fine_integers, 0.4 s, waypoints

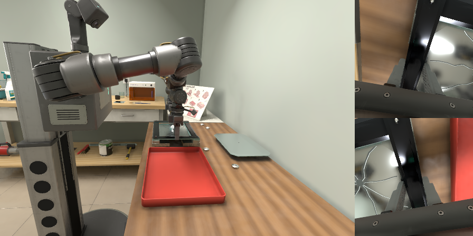R 469 -9 52, 0 0 -100, -9 -100 0, 35. L 495 289 51, -1 0 -100, -9 -100 0, 35. Base. Camera 293 -803 366, 21 94 -26, 98 -21 4
46943,-900,5233,31365,-1380,5,3525,49532,28947,5102,31342,-1374,-78,3546,0,0,0

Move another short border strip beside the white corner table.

46967,-883,6667,31362,-1374,5,34,49554,28979,6629,31344,-1372,-82,0,1,0,1
